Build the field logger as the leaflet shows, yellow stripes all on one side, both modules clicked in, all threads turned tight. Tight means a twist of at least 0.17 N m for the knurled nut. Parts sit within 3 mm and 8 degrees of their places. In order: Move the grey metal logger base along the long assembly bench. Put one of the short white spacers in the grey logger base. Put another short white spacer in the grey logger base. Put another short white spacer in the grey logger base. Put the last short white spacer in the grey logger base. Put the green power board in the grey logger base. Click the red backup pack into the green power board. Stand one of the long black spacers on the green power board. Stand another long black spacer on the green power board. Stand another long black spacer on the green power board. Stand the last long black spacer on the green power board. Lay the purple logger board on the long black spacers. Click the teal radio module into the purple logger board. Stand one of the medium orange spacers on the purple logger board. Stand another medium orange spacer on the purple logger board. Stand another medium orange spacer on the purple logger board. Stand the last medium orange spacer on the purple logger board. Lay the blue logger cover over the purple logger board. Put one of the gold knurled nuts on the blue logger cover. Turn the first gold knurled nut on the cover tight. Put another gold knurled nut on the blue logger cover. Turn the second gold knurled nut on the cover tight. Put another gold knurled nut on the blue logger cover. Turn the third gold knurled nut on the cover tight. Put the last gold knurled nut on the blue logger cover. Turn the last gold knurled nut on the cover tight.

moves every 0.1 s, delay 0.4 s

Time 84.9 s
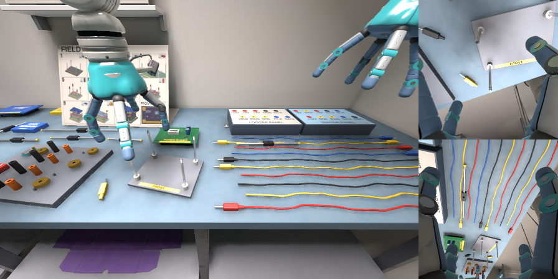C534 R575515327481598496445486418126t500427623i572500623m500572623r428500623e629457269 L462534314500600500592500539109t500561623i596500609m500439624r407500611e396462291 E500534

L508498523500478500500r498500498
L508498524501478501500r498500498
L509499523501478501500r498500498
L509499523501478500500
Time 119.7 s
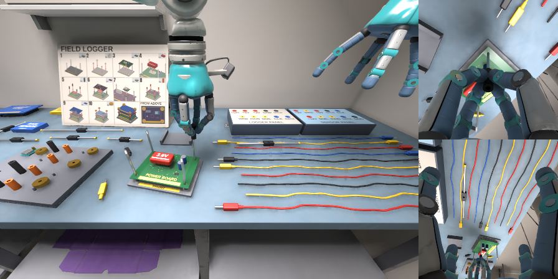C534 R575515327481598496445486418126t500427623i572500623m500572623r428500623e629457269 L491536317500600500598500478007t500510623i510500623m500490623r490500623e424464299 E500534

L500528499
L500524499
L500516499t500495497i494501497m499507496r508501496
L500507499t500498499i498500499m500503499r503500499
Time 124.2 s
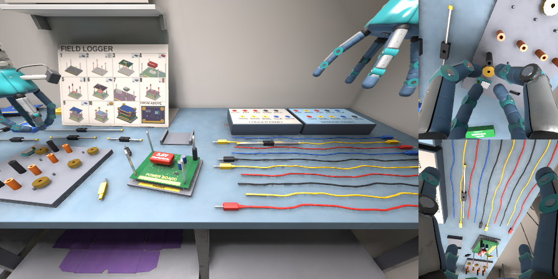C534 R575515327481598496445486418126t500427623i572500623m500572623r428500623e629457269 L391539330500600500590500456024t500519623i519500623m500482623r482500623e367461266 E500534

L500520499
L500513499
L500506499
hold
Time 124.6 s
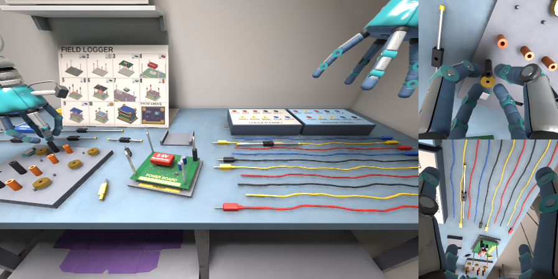C534 R575515327481598496445486418126t500427623i572500623m500572623r428500623e629457269 L392549329500600500590500456024t500519623i519500623m500482623r482500623e368464268 E500534

hold
Lt500496500i496500500m500505500r505500500
Lt500495500i495500500
Lm500506500r506500500
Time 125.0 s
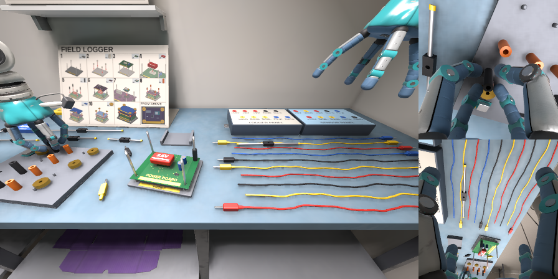C534 R575515327481598496445486418126t500427623i572500623m500572623r428500623e629457269 L391554329500600500590500456024t500519623i519500623m500482623r482500623e368468269 E500534

Lt500495500i495500500m500506500r506500500
Lt500495500i495500500m500506500r506500500
Lt500495500i495500500m500506500r506500500
Lt500495500i495500500m500506499r506500499
Lt500499499i498500499m500504498r504500498
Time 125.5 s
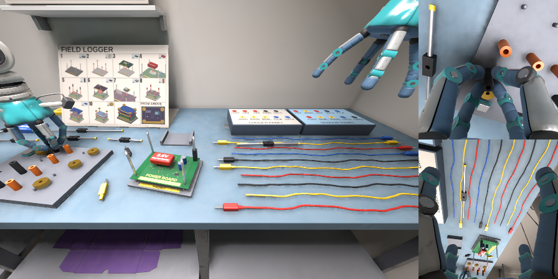C534 R575515327481598496445486418126t500427623i572500623m500572623r428500623e629457269 L391554329500600500590500456015t500514623i515500623m500486624r486500624e368468269 E500534

L500499499500501500500t500495497i493500496m500509495r508500495
Lt500492495i488500493m500514492r513500492
Lt500490494i486500492m500515491r515500491
Lr514500492
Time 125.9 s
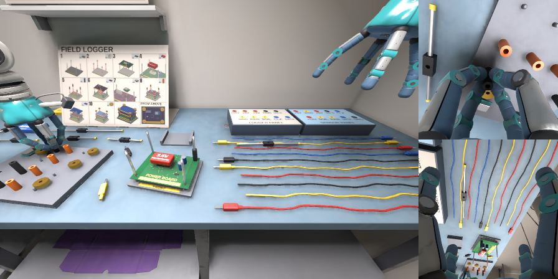C534 R575515327481598496445486418126t500427623i572500623m500572623r428500623e629457269 L391554329500600500590500456008t500511624i512500624m500489625r490500625e368468269 E500534

Lt500491495
hold
hold
L501487499
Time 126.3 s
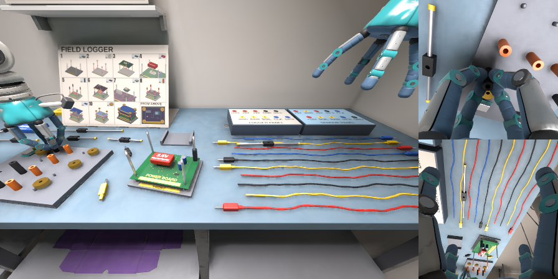C534 R575515327481598496445486418126t500427623i572500623m500572623r428500623e629457269 L391554329500600500589500455006t500510623i511500623m500491624r491500623e368468269 E500534

L501474500
L500462499
L502455498500499500500
L512455496
L524461492500498500500
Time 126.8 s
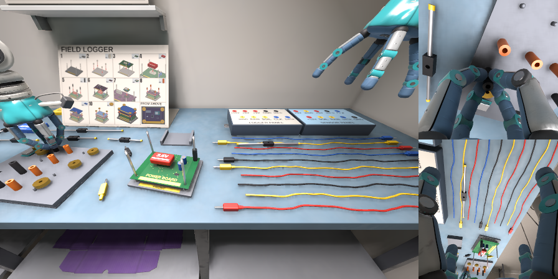C534 R575515327481598496445486418126t500427623i572500623m500572623r428500623e629457269 L392552329500600500589500455006t500510623i511500623m500491624r491500623e368467268 E500534

L536475488500497500500
L545489485500496500500e508490508
L549497484500496500500e511494513
L549498484500496500500
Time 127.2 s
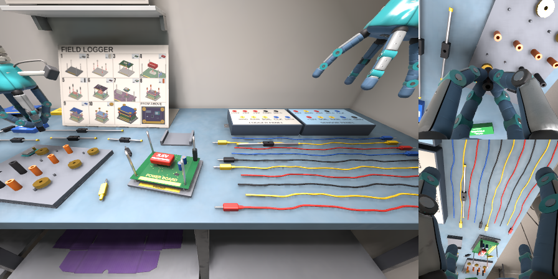C534 R575515327481598496445486418126t500427623i572500623m500572623r428500623e629457269 L394535329500600500590500456006t500510623i510500623m500491624r491500623e366459265 E500534

L549498484500496500500
L549499484500496499500
L548499484500496499500
L548499484500496500500
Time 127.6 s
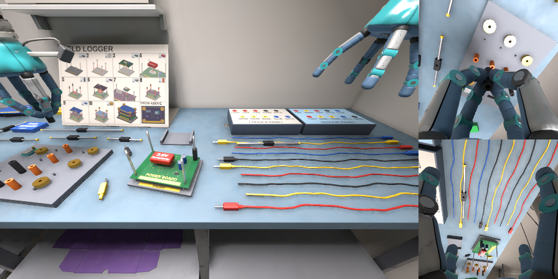C534 R575515327481598496445486418126t500427623i572500623m500572623r428500623e629457269 L412528323500600500592500461006t500510623i510500623m500491624r491500623e369454268 E500534

L549498484500496500500e526499523
L549498484500496499500e530499523
L548499484500496499500
L548499483500496500500
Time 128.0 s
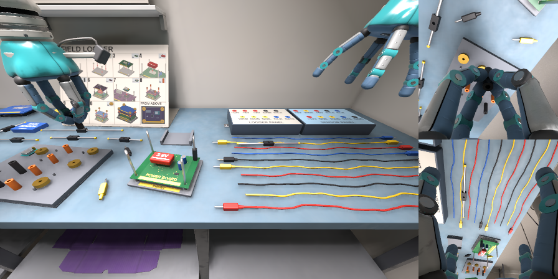C534 R575515327481598496445486418126t500427623i572500623m500572623r428500623e629457269 L434528316500600500594500466006t500510623i510500623m500491624r491500623e376455276 E500534

L548498484500497500500
L549499484500497500500
L548499484500496500500
L544499485500496499500
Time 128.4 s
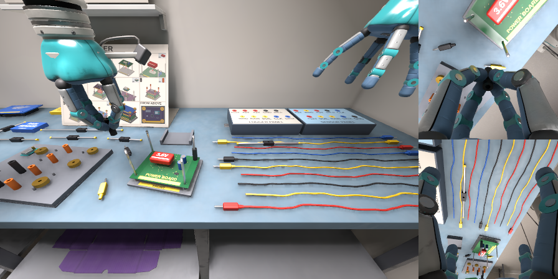C534 R575515327481598496445486418126t500427623i572500623m500572623r428500623e628457269 L455528309500600500596500472006t500510623i510500623m500491624r491500623e389455286 E500534

L533503489500497499500e531500508
L521506493e522502505
L510504496
hold
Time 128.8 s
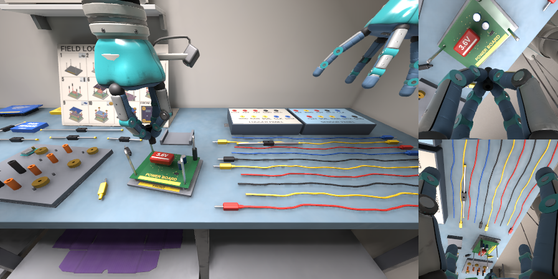C534 R575515327481598496445486418126t500427623i572500623m500572623r428500623e629457269 L477528302500600500597500477006t500510623i510500623m500491624r491500623e407456295 E500534

hold
hold
hold
hold
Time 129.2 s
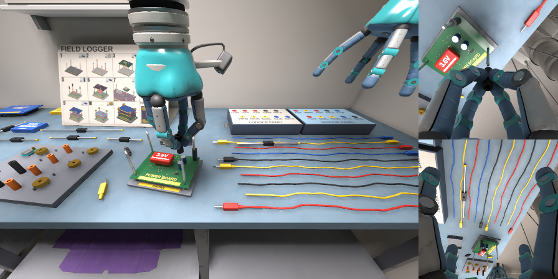C534 R575515327481598496445486418126t500427623i572500623m500572623r428500623e628457269 L487530298500600500598500480006t500510623i510500623m500491624r491500623e418458297 E500534

hold
L499499499
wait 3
L500503499
L500508499
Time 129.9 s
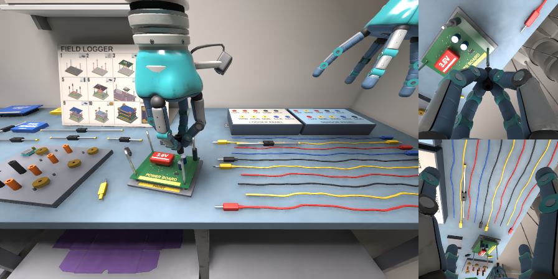C534 R575515327481598496445486418126t500427623i572500623m500572623r428500623e629457269 L487530298500600500598500480006t500510623i510500623m500491624r491500623e417458297 E500534

L500508499
L500506500
L500505499
L500505499
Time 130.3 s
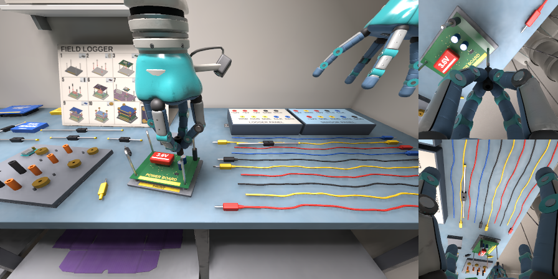C534 R575515327481598496445486418126t500427623i572500623m500572623r428500623e629457269 L487532298500600500598500480006t500510623i510500623m500491624r491500623e417458297 E500534

Li487501493r513501493
L500500499
hold
hold
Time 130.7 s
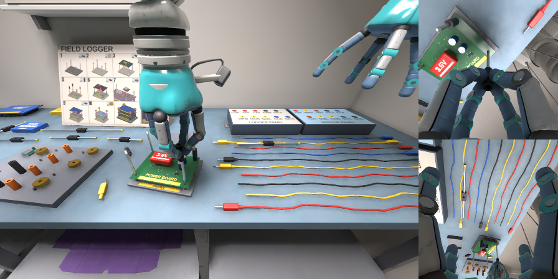C534 R575515327481598496445486418126t500427623i572500623m500572623r428500623e629457269 L487535298500600500598500480006t500510623i510500623m500491624r491500623e418461298 E500534

L500509499
L500520499t500494497i491501495m500510494r509501495
L500526499i491501495r509501495
L500528499i491501495r509501495
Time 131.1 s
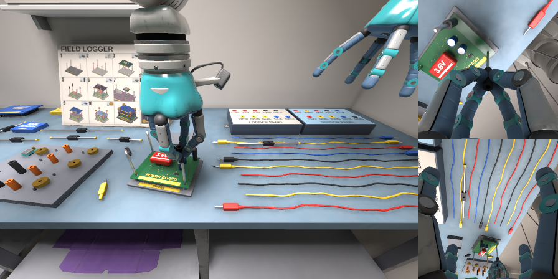C534 R575515327481598496445486418126t500427623i572500623m500572623r428500623e629457269 L487536298500600500598500480006t500510623i510500623m500491624r491500623e418461298 E500534

L500524499i491501495r509501495
L500516498t500495498i493501497m500508496r507501497
L500508498t500498499i498500499m500503499r502500499
Lt500501500i501500500m500499500r499500500
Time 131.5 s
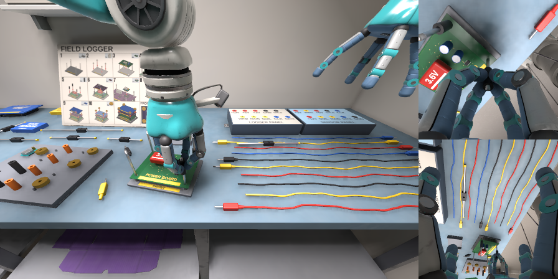C534 R575515327481598496445486418126t500427623i572500623m500572623r428500623e629457269 L487545299500600500598500480007t500510623i511500623m500490623r491500623e419466298 E500534

Lt500502500i502500500m500498500r498500500
Lt500503500i503500500m500497500r496500500
Lt500504500i504500500m500496500r495500500
Lt500506500i507500500m500493500r492500500
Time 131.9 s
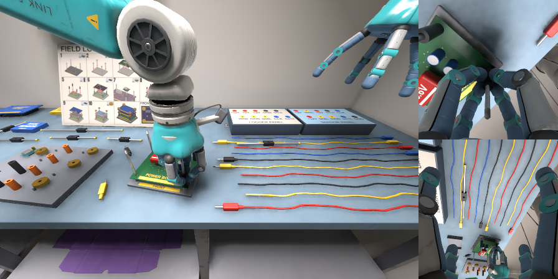C534 R575515327481598496445486418126t500427623i572500623m500572623r428500623e629457269 L487552298500600500598500480008t500511623i511500623m500490624r490500624e420471298 E500534

Li505500500
Li503500500
Lr498500500
hold
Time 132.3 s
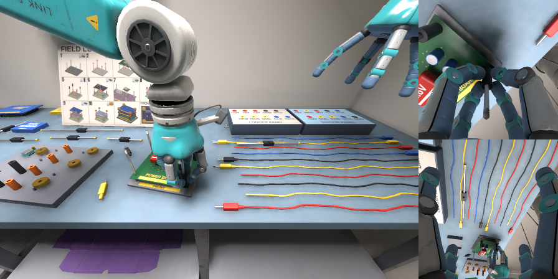C534 R575515327481598496445486418126t500427623i572500623m500572623r428500623e629457269 L487552298500600500598500480015t500514623i515500623m500487624r486500623e420472298 E500534

hold
L500485500
L498471500
L491462500
L481460501500502501500
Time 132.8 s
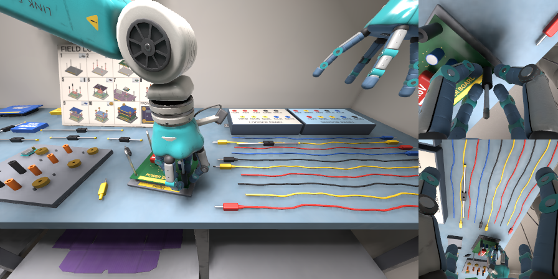C534 R575515327481598496445486418126t500427623i572500623m500572623r428500623e629457269 L487552298500600500598500480024t500518623i519500623m500481624r481500623e420472298 E500534

L466472503500504501500
L454487504500506500500
L449496504500507500500
L448499505500506500500e456493479
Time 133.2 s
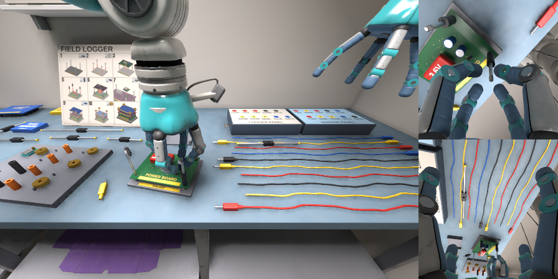C534 R575515327481598496445486418126t500427623i572500623m500572623r428500623e628457269 L484539299500600500598500479024t500519623i519500623m500481624r481500623e417465298 E500534

L449499505500506500500e458493476
L449499504500507500500e460494473
L448499504499507500500
L448498505499506500500
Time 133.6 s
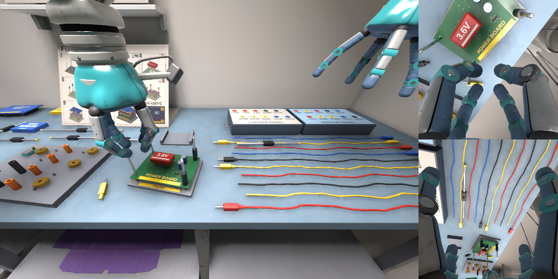C534 R575515327481598496445486418126t500427623i572500623m500572623r428500623e629457269 L465534301500600501596500471024t500519623i519500623m500481624r481500623e399459292 E500534

L449499505500506501500
L449499505500506501500
L448499505500506500500
L448499505500507500500
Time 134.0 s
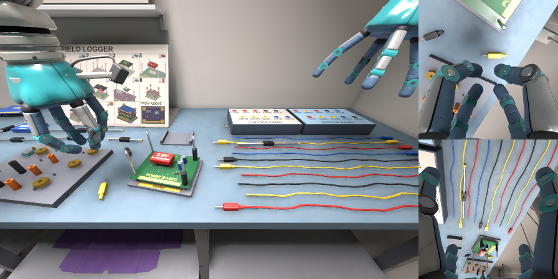C534 R575515327481598496445486418126t500427623i572500623m500572623r428500623e629457269 L441534304501600500592499461024t500519623i519500623m500481624r481500623e380456280 E500534

L449499505500507501500
L449498505500506501500
L450500505500506500500e489495477
L454502504500506500500
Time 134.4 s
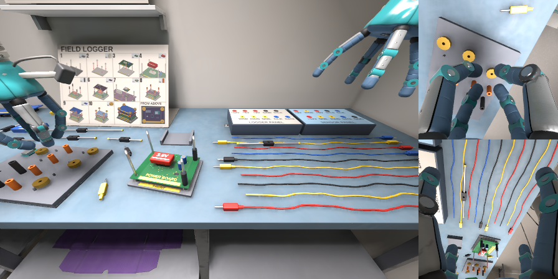C534 R575515327481598496445486418126t500427623i572500623m500572623r428500623e629457269 L418534306500600500588500453024t500519623i519500623m500481624r481500623e367454265 E500534

L469509502500505500500
L484515501
L494510501
L498503500
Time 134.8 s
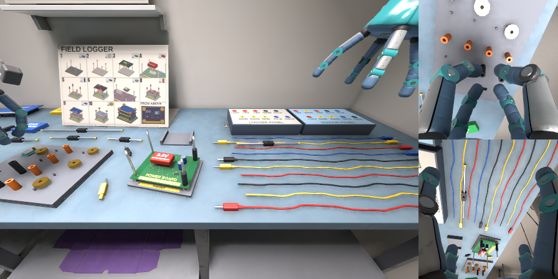C534 R575515327481598496445486418126t500427623i572500623m500572623r428500623e629457269 L396535309500600500583500445024t500519623i519500623m500481624r481500623e361453254 E500534

hold
hold
hold
hold
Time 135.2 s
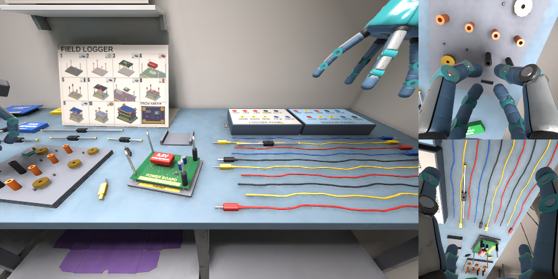C534 R575515327481598496445486418126t500427623i572500623m500572623r428500623e629457269 L389539310500600500582500442024t500519623i519500623m500481624r481500623e359455251 E500534

L501498500
hold
hold
L501499499
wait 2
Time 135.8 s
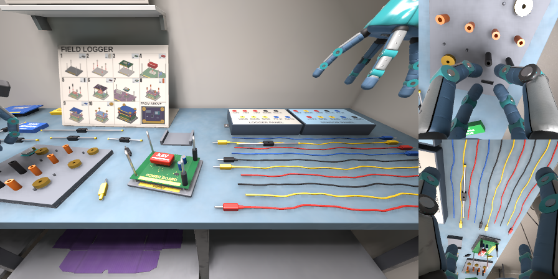C534 R575515327481598496445486418126t500427623i572500623m500572623r428500623e629457269 L389539310500600500582500442024t500519623i519500623m500481624r481500623e359455252 E500534

L499509499
L499521499
L499526498
L499525499
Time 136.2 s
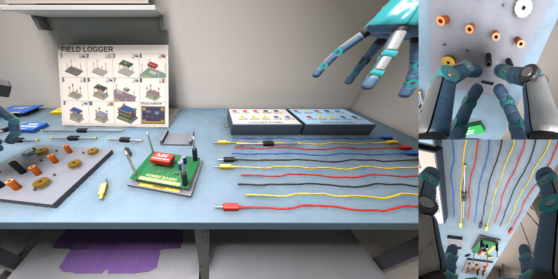C534 R575515327481598496445486418126t500427623i572500623m500572623r428500623e629457269 L390539310500600500582500442024t500519623i519500623m500481624r481500623e359455252 E500534

L500520499
L500514499
L500506499
hold
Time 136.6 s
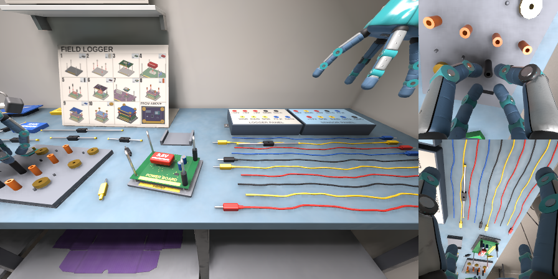C534 R575515327481598496445486418126t500427623i572500623m500572623r428500623e629457269 L389549310500600500582500442024t500519623i519500623m500481624r481500623e360458254 E500534

hold
L500499499t500495500i496500500m500506500r505500500
Li495500500r506500500
Lt500495500i495500500m500507500
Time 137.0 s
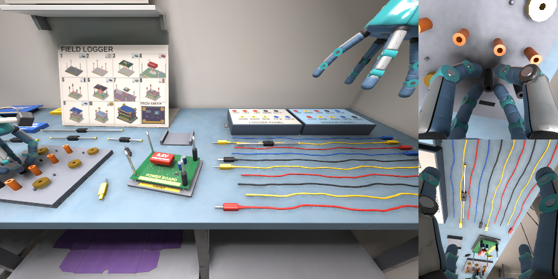C534 R575515327481598496445486418126t500427623i572500623m500572623r428500623e629457269 L389554310500600500582500442024t500519623i519500623m500481624r481500623e361461256 E500534

Lt500494500i494500500m500507499r506500500
Lt500495500i494500500m500507499r506500500
Lt500495500i494500500m500507500r506500500
Lt500500499i494500499m500501499r502500499
Lt500497498i497500498m500505497r505500497
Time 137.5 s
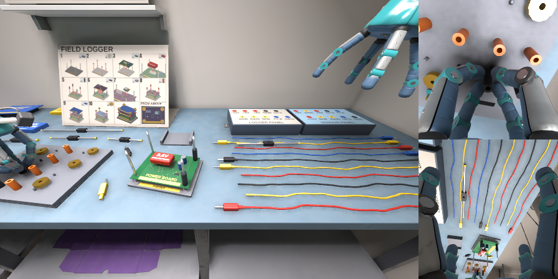C534 R575515327481598496445486418126t500427623i572500623m500572623r428500623e629457269 L389554310500600500582500442013t500514623i514500623m500487624r486500624e360461256 E500534

Lt500493496i492500495m500510494r510500494
Lt500490495i488500493m500514492r515500492
Lt500492496i490500494m500512494r512500494
Li491500495
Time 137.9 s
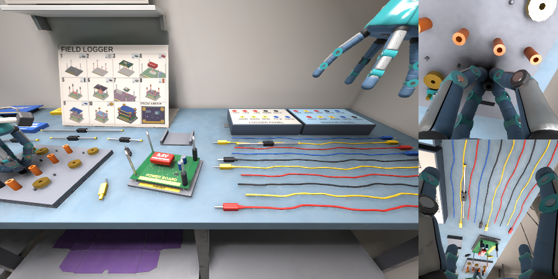C534 R575515327481598496445486418126t500427623i572500623m500572623r428500623e629457269 L389554310500600500582500442009t500511624i510500624m500489625r489500625e360461256 E500534

Lr511500495
hold
hold
L500486500
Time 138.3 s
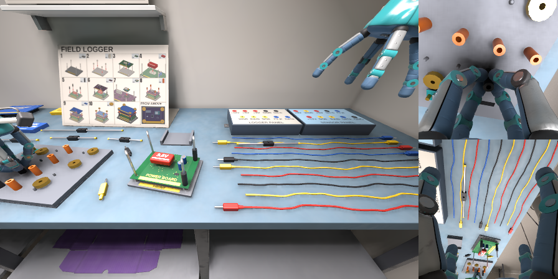C534 R575515327481598496445486418126t500427623i572500623m500572623r428500623e629457269 L389554310500600500582500442007t500510623i510500623m500490624r490500623e361461256 E500534

L500471500
L501458499
L504452500e499478489
L517455503500497500500
L533464506500494500500
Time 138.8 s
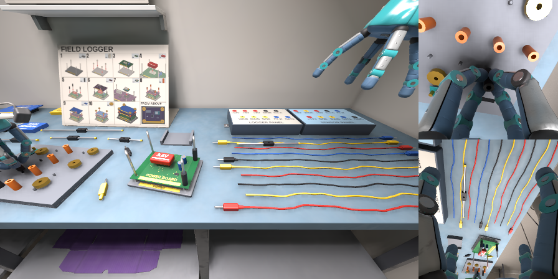C534 R575515327481598496445486418126t500427623i572500623m500572623r428500623e629457269 L389550310500600500582500442007t500510623i510500623m500490624r490500624e360460255 E500534

L545479508500493500500
L551492509500492500500
L554498509500491500500
L554499509500491500500e525502537
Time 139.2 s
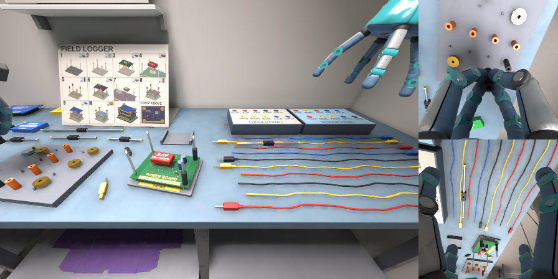C534 R575515327481598496445486418126t500427623i572500623m500572623r428500623e629457269 L395531311500600500583500445007t500510623i510500623m500490624r490500624e360452252 E500534

L554499509500491500500e529501537
L553499510501491500500
L553499509501491500500
L553499509500491500500
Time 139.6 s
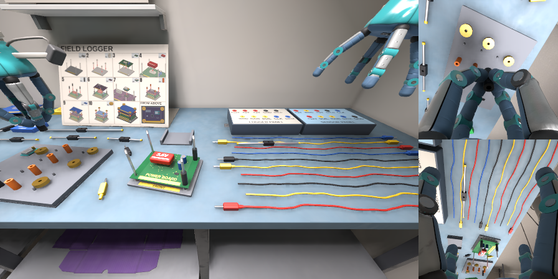C534 R575515327481598496445486418126t500427623i572500623m500572623r428500623e629457269 L417528314500600500590500456007t500510623i510500623m500490624r490500624e367452264 E500534

L553499509500491500500
L550499508501492499500
L538503506501494499500e533501518
L525506504500496500500e524502512
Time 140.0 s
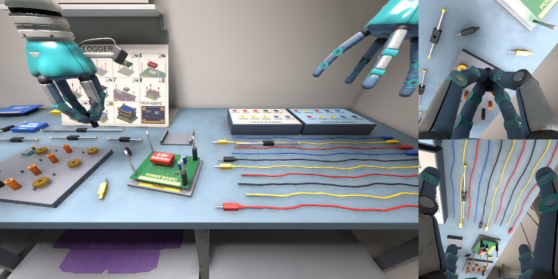C534 R575515327481598496445486418126t500427623i572500623m500572623r428500623e629457269 L441528319500600500595500468007t500510623i510500623m500490624r490500624e381453280 E500534

L512504501500498500500e512503506
Le501503501
hold
hold
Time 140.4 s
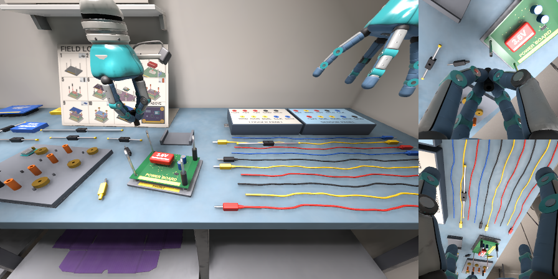C534 R575515327481598496445486418126t500427623i572500623m500572623r428500623e628457269 L460530322500600500598500479007t500510623i510500623m500490624r490500624e397455291 E500534

hold
hold
hold
L499498499
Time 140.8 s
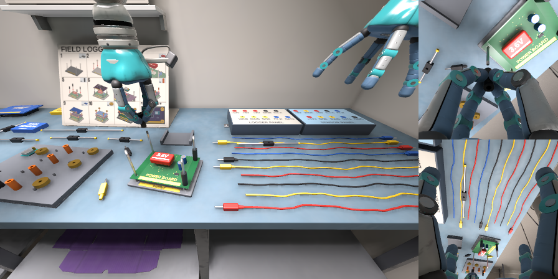C534 R575515327481598496445486418126t500427623i572500623m500572623r428500623e629457269 L462531322500600500598500480007t500510623i510500623m500490624r490500624e400456292 E500534

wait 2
L501503500
L502507501
L502507500
L501506499
L500505499t500493497m499512494r512500494
L500505499
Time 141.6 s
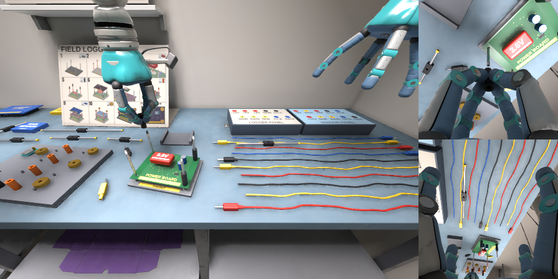C534 R575515327481598496445486418126t500427623i572500623m500572623r428500623e629457269 L462532323500600500598500480007t500510623i510500623m500490624r490500624e400457292 E500534

hold
hold
hold
L500509499
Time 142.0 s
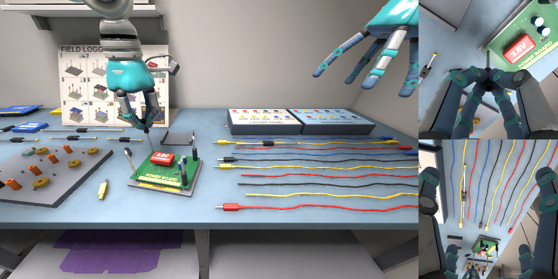C534 R575515327481598496445486418126t500427623i572500623m500572623r428500623e629457269 L463535323500600500598500480007t500510623i510500623m500490624r490500624e401459293 E500534

L499520500
L499527499
L500528499
L500524499
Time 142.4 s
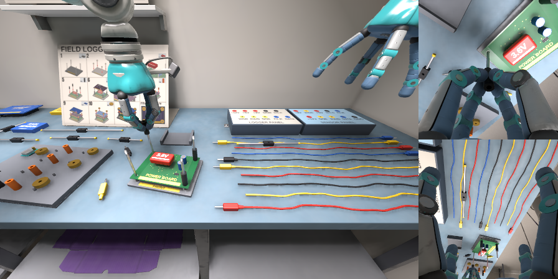C534 R575515327481598496445486418126t500427623i572500623m500572623r428500623e629457269 L463536323500600500598500480007t500510624i510500623m500490624r490500624e401459293 E500534

L500516499t500495497i493500497m499509495r509500495
L499508499t500498499i498500499m500503498r503500498
Lt500501500i501500500m500499500r499500500
Lt500502500i502500500m500498500r498500500
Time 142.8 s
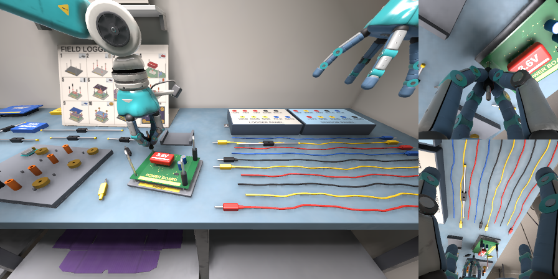C534 R575515327481598496445486418126t500427623i572500623m500572623r428500623e629457269 L463548323500600500598500480006t500510624i510500623m500490624r490500624e402466294 E500534

Lt500503500i503500500m500497500r497500500
Lt500504500i504500500m500496500r496500500
Lt500507500i507500500m500492500r493500500
hold
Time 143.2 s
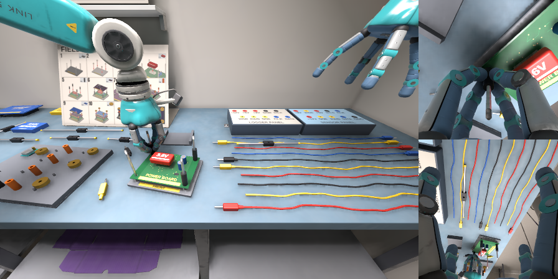C534 R575515327481598496445486418126t500427623i572500623m500572623r428500623e629457269 L463552323500600500598500480009t500511624i511500624m500489624r489500624e403469294 E500534

Lt500503499m500495499r496500499
Li502500500
hold
hold
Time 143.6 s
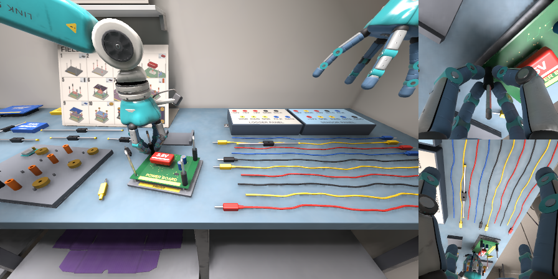C534 R575515327481598496445486418126t500427623i572500623m500572623r428500623e629457269 L462552323500600500598500480019t500517624i516500623m500484624r484500624e403469294 E500534

hold
L500485499
L499470499m500501500
L491460496
L480460492500502500500
L465473488500504500500
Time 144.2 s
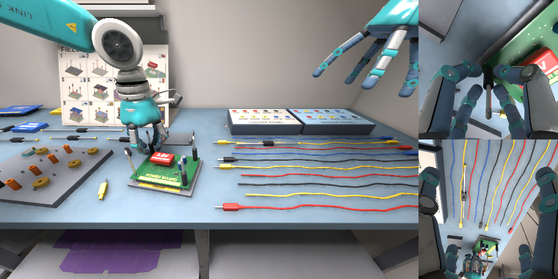C534 R575515327481598496445486418126t500427623i572500623m500572623r428500623e629457269 L462552323500600500598500480024t500518623i519500623m500481623r481500623e403469294 E500534

L454488485500505500500e462485476
L450497483500505500500e462490473
L450498483499505500500
L449499483499505500500
